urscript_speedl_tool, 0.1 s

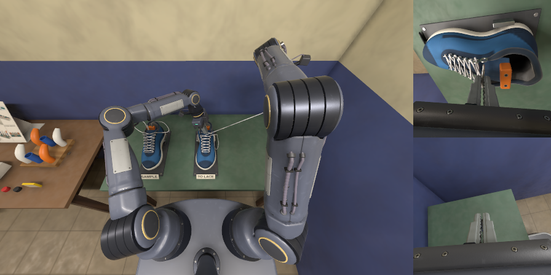R 337 373 456, 63 77 -9, -14 0 -99, 3. L -8 618 494, 29 95 -13, 21 6 97, 4. Base. Head 0 54. Camera 802, 0 81 59, 100 0 0

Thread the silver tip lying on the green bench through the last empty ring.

speedl(in_tool([0.000, 0.000, 0.000, 0.00, 0.00, 0.00]), a=5) # right
rq_move(255) # right
speedl(in_tool([0.023, 0.006, 0.002, 0.02, 0.08, -0.01]), a=5) # left
rq_move(255) # left
set_base([0.000, 0.000, 0.00])
set_head([0.00, 0.00])
